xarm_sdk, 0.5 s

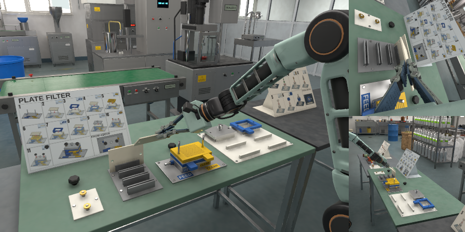R 625 97 174, 65 52 -56, 67 -6 74, 3. Base. Camera -54 510 577, 76 -52 -39, -56 -83 2
arm.set_servo_cartesian([624.6, 96.7, 174.0, 127.0, -22.6, 112.3])
arm.set_gripper_position(16)
base.move(0.0, 0.0, 0.0)

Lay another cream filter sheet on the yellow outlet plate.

arm.set_servo_cartesian([585.6, -13.3, 155.4, 104.2, -9.5, 118.7])
arm.set_gripper_position(2)
base.move(-0.1, 0.0, 0.0)
